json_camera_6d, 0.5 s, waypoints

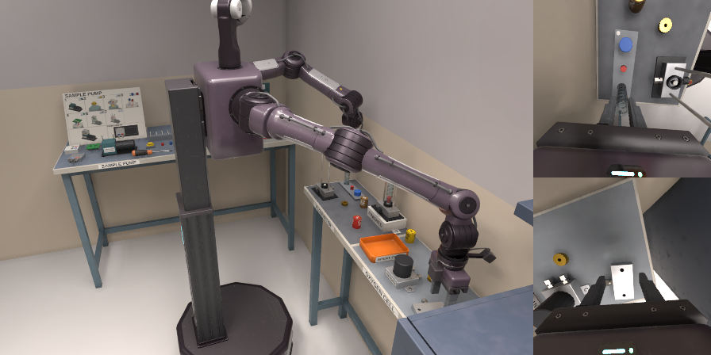R 458 320 998, 2 89 46, 6 46 -89, 60. L 346 -51 1615, 2 89 46, -96 14 -23, 21. Base. Camera 805, -2 -89 -46
{"right": {"position": [0.458, 0.320, 0.998], "rotation": [0.998, -0.047, 0.048, 0.064, 0.460, -0.886], "gripper": 0.060}, "left": {"position": [0.346, -0.051, 1.615], "rotation": [0.265, 0.441, -0.857, -0.964, 0.138, -0.227], "gripper": 0.021}, "base": [0.000, 0.000, 0.000]}

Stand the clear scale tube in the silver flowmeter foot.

{"right": {"position": [0.458, 0.320, 0.998], "rotation": [0.998, -0.046, 0.048, 0.064, 0.460, -0.886], "gripper": 0.060}, "left": {"position": [0.247, -0.100, 1.528], "rotation": [0.326, 0.431, -0.841, -0.945, 0.166, -0.281], "gripper": 0.017}, "base": [0.000, 0.000, 0.000]}
